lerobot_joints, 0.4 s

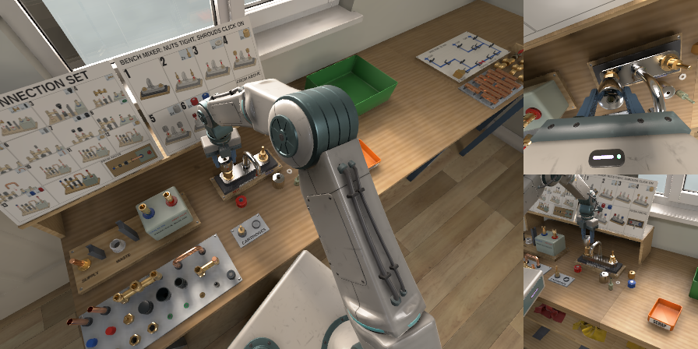R joints -64 52 14 78 -14 51 19, 243 592 144, 0 1 -100, 89 -46 -1, 46. Torso joints 588. Base. Head 41 58. Camera -24 196 797, 40 35 -85, 66 -75 0
{"j1.pos": -64.3, "j2.pos": 52.1, "j3.pos": 14.2, "j4.pos": 77.6, "j5.pos": -13.9, "j6.pos": 51.3, "j7.pos": 19.0, "grip.pos": 42, "t1.pos": 588.1, "forward.pos": 0.0, "left.pos": 0.0, "turn_left.pos": 0.0, "pan.pos": 41.1, "tilt.pos": 58.0}

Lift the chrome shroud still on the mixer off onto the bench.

{"j1.pos": -67.8, "j2.pos": 45.4, "j3.pos": 12.4, "j4.pos": 84.8, "j5.pos": -10.9, "j6.pos": 50.9, "j7.pos": 30.8, "grip.pos": 33, "t1.pos": 588.0, "forward.pos": -0.1, "left.pos": 0.0, "turn_left.pos": 0.0, "pan.pos": 41.0, "tilt.pos": 57.9}
